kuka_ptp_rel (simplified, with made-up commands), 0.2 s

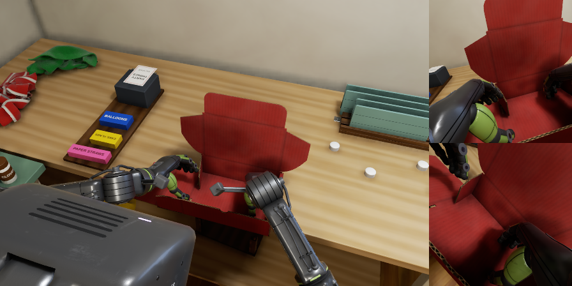R joints 44 14 -45 99 24 -87 30, 528 -25 817, 0 0 -100, 94 33 0, 57, tips 14 10 125, 21 82 126, 4 83 125, -12 85 121, -28 87 109. L joints 48 57 -63 125 20 -53 91, 498 141 866, 30 -47 -83, -95 -15 -26, 64, tips 15 -7 124, 21 -86 125, 4 -86 125, -13 -87 121, -28 -89 109. Torso joints 340. Base. Camera -30 -163 1618, 65 28 -71, 38 -93 -2

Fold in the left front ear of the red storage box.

R: GRIP(39.1)
R: SET_thumb({thumb_x -0.2, thumb_y -0.1, thumb_z -0.2})
L: PTP_REL {A1 9.33, A2 4.17, A3 -0.65, A4 2.01, A5 20.42, A6 -6.37, A7 -12.32}
L: GRIP(64.1)
